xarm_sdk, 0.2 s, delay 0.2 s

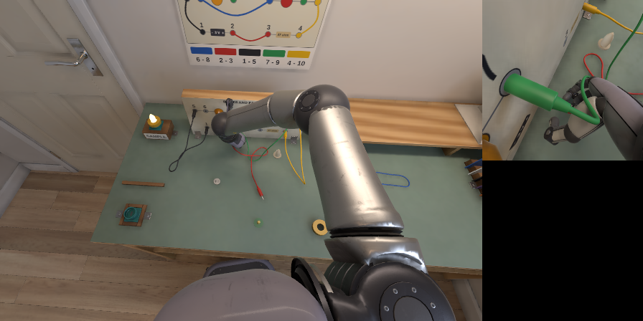R 589 -37 42, 58 35 -73, -26 -78 -57, 21, tips 13 16 91, 14 62 92, 5 37 61, -8 34 55. Base. Head -8 60. Camera 117 -11 681, 50 -7 -87, -14 -99 0
arm.set_servo_cartesian([589.4, -37.5, 42.3, -142.1, -21.3, -34.4])
arm.set_gripper_position(219)
arm.move_thumb(13.5, 15.7, 91.4)
arm.move_index(13.8, 61.5, 91.7)
arm.move_middle(5.5, 36.7, 61.3)
arm.move_ring(-8.4, 33.9, 54.6)
base.move(0.0, 0.0, 0.0)
head.move(-8.3, 59.9)

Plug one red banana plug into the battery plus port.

arm.set_servo_cartesian([588.7, -38.3, 43.4, -142.1, -21.3, -34.4])
arm.set_gripper_position(190)
arm.move_thumb(13.4, 17.5, 89.9)
arm.move_index(14.3, 56.9, 90.1)
arm.move_middle(5.5, 37.0, 60.5)
arm.move_ring(-8.5, 34.0, 54.9)
base.move(0.1, -0.1, 0.0)
head.move(-8.4, 59.9)
